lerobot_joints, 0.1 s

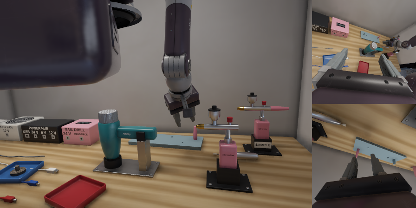R joints 38 47 34 108 -12 -46 -32, 390 -406 996, 54 -24 -81, 0 96 -28, 40. L joints 18 -11 51 133 -75 -53 -147, 327 94 1212, 49 -65 -58, -56 -75 36, 94. Torso joints 930. Base. Camera -228 -229 1177, 97 -13 -19, -14 -99 -6
{"right_j1.pos": 38.3, "right_j2.pos": 47.3, "right_j3.pos": 34.3, "right_j4.pos": 108.5, "right_j5.pos": -12.0, "right_j6.pos": -46.0, "right_j7.pos": -32.2, "right_grip.pos": 43, "left_j1.pos": 17.9, "left_j2.pos": -10.8, "left_j3.pos": 51.3, "left_j4.pos": 133.3, "left_j5.pos": -75.0, "left_j6.pos": -52.8, "left_j7.pos": -146.8, "left_grip.pos": 100, "t1.pos": 929.7, "forward.pos": 0.0, "left.pos": 0.0, "turn_left.pos": 0.0}

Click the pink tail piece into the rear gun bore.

{"right_j1.pos": 40.4, "right_j2.pos": 55.9, "right_j3.pos": 32.9, "right_j4.pos": 98.7, "right_j5.pos": -15.9, "right_j6.pos": -51.2, "right_j7.pos": -14.5, "right_grip.pos": 43, "left_j1.pos": 17.8, "left_j2.pos": -10.8, "left_j3.pos": 51.3, "left_j4.pos": 133.2, "left_j5.pos": -74.9, "left_j6.pos": -52.8, "left_j7.pos": -146.8, "left_grip.pos": 100, "t1.pos": 929.7, "forward.pos": 0.0, "left.pos": -0.2, "turn_left.pos": 0.0}
